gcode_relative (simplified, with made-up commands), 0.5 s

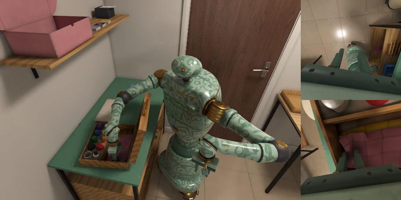R 618 -47 825, 9 11 -99, -61 -78 -14, 20. L 344 370 947, 0 0 -100, 37 -93 0, 41. Base. Camera 816 607 1750, -47 -65 -60, -80 60 -2

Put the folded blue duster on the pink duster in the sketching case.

T1 G91 G1 X-0.6 Y-7.9 Z37.5 A-0.8 B0.6 C-1.4 S28.8
